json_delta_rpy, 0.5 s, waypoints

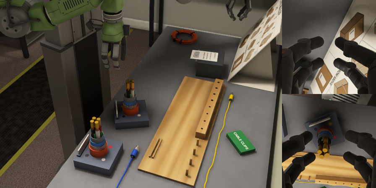R 184 -120 1032, 0 0 -100, -36 93 0, 45, tips 19 -31 147, 18 31 147, -18 30 147, -18 -30 146. L 354 574 978, 0 0 -100, 82 58 0, 15, tips 18 16 147, 18 -15 147, -18 -15 147, -18 15 147. Base. Camera 794 -866 1626, -45 66 -61, 83 56 0

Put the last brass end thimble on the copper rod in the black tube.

{"right": {"position": {"x": -18.3, "y": -4.9, "z": 6.9}, "rotation": {"roll": 0.1, "pitch": 0.0, "yaw": -17.9}, "thumb": {"thumb_x": 0.0, "thumb_y": -0.1, "thumb_z": 0.0}, "index": {"index_x": 0.0, "index_y": 0.6, "index_z": -0.4}, "middle": {"middle_x": 0.0, "middle_y": 0.1, "middle_z": -0.1}, "ring": {"ring_x": 0.0, "ring_y": -0.1, "ring_z": -0.1}}, "left": {"position": {"x": 0.1, "y": -0.2, "z": 0.0}, "rotation": {"roll": -0.5, "pitch": -0.5, "yaw": -0.2}, "thumb": {"thumb_x": 0.0, "thumb_y": 0.7, "thumb_z": -0.7}, "index": {"index_x": 0.0, "index_y": -0.3, "index_z": 0.3}, "middle": {"middle_x": 0.0, "middle_y": -0.3, "middle_z": 0.3}, "ring": {"ring_x": 0.0, "ring_y": 0.2, "ring_z": 0.3}}, "base": {"forward": 0.2, "left": 0.3, "turn_left": 0.0}}
